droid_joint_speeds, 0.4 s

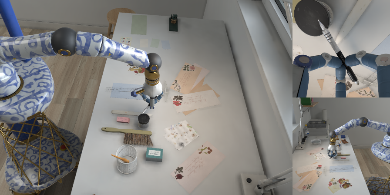R joints -42 68 19 51 -21 61 -78, 480 489 67, 6 3 -100, -73 68 -2, 5, tips 0 -8 132, 13 8 132, -7 3 132. Torso joints 520. Camera 973 -37 939, -47 46 -75, 66 75 5

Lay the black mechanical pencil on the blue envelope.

[-0.18, -0.20, -0.19, 0.34, 0.20, -0.09, 1.13, 1.00, 0.000, 0.000, 0.000, 0.000, 0.000, 0.000, 0.000, 0.000, 0.000, 0.000]
